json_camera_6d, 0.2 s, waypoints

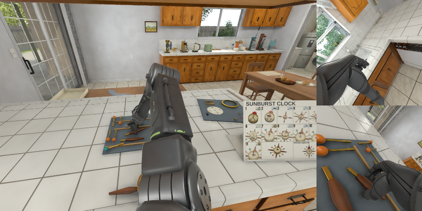R -148 160 827, 0 87 50, -48 -44 76, 36, tips 12 15 104, 20 64 105, 6 64 105, -8 34 55, -18 33 50. L -484 332 -212, 0 87 50, 98 11 -19, 81, tips 13 10 103, 18 -89 104, 3 -90 105, -11 -90 102, -24 -88 86. Base. Head -77 30. Camera 572, 0 -87 -50
{"right": {"position": [-0.148, 0.160, 0.827], "rotation": [-0.875, 0.241, -0.419, -0.484, -0.438, 0.758], "gripper": 0.036, "thumb": [0.012, 0.015, 0.104], "index": [0.020, 0.064, 0.105], "middle": [0.006, 0.064, 0.105], "ring": [-0.008, 0.034, 0.055], "little": [-0.018, 0.033, 0.050]}, "left": {"position": [-0.484, 0.332, -0.212], "rotation": [0.220, -0.487, 0.845, 0.975, 0.109, -0.191], "gripper": 0.081, "thumb": [0.013, 0.010, 0.103], "index": [0.018, -0.089, 0.104], "middle": [0.003, -0.090, 0.105], "ring": [-0.011, -0.090, 0.102], "little": [-0.024, -0.088, 0.086]}, "base": [0.000, 0.000, 0.000], "head": [-1.347, 0.522]}

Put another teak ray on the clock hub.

{"right": {"position": [-0.148, 0.160, 0.827], "rotation": [-0.875, 0.241, -0.420, -0.484, -0.438, 0.758], "gripper": 0.035, "thumb": [0.013, 0.018, 0.104], "index": [0.020, 0.062, 0.105], "middle": [0.006, 0.062, 0.105], "ring": [-0.008, 0.034, 0.055], "little": [-0.018, 0.032, 0.050]}, "left": {"position": [-0.483, 0.332, -0.212], "rotation": [0.220, -0.487, 0.845, 0.975, 0.110, -0.191], "gripper": 0.081, "thumb": [0.013, 0.010, 0.103], "index": [0.018, -0.089, 0.104], "middle": [0.003, -0.090, 0.105], "ring": [-0.011, -0.090, 0.102], "little": [-0.024, -0.088, 0.086]}, "base": [0.000, 0.000, 0.000], "head": [-1.346, 0.522]}
